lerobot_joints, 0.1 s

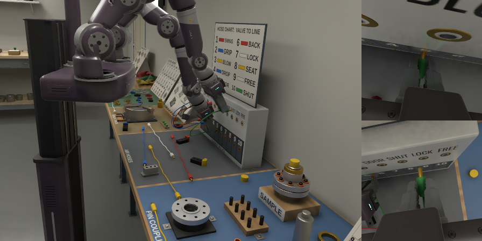R joints -27 34 25 102 19 -14 -11, 503 14 238, 52 17 -84, 31 -95 0, 14. L joints -7 31 80 53 45 -16 -23, 488 182 86, 47 14 -87, 29 -96 0, 14. Torso joints 912. Base. Camera 297 -1110 550, 3 95 -31, 100 -2 4
{"right_j1.pos": -26.7, "right_j2.pos": 34.0, "right_j3.pos": 24.9, "right_j4.pos": 101.6, "right_j5.pos": 18.9, "right_j6.pos": -14.2, "right_j7.pos": -11.2, "right_grip.pos": 15, "left_j1.pos": -6.7, "left_j2.pos": 31.0, "left_j3.pos": 80.2, "left_j4.pos": 52.9, "left_j5.pos": 45.1, "left_j6.pos": -15.8, "left_j7.pos": -23.3, "left_grip.pos": 14, "t1.pos": 912.3, "forward.pos": 0.0, "left.pos": 0.0, "turn_left.pos": 0.0}

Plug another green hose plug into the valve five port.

{"right_j1.pos": -26.7, "right_j2.pos": 34.3, "right_j3.pos": 24.8, "right_j4.pos": 101.3, "right_j5.pos": 18.9, "right_j6.pos": -14.0, "right_j7.pos": -11.3, "right_grip.pos": 0, "left_j1.pos": -6.2, "left_j2.pos": 32.4, "left_j3.pos": 78.4, "left_j4.pos": 52.5, "left_j5.pos": 45.5, "left_j6.pos": -15.4, "left_j7.pos": -24.3, "left_grip.pos": 0, "t1.pos": 912.2, "forward.pos": 0.1, "left.pos": 0.0, "turn_left.pos": 0.0}
